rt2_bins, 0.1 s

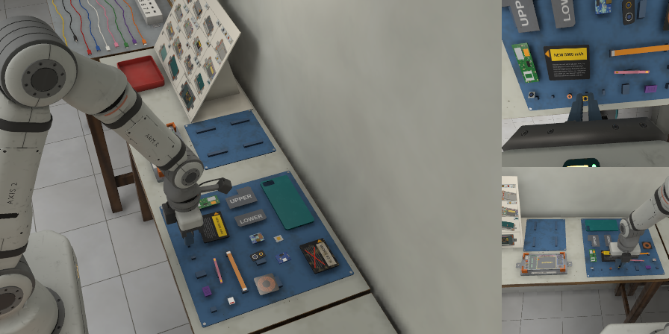R 417 100 34, -1 0 -100, 2 -100 0, 9. Camera 291 -598 965, 26 66 -71, 94 -35 2

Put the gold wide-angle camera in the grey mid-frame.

0 128 142 134 128 128 130 241
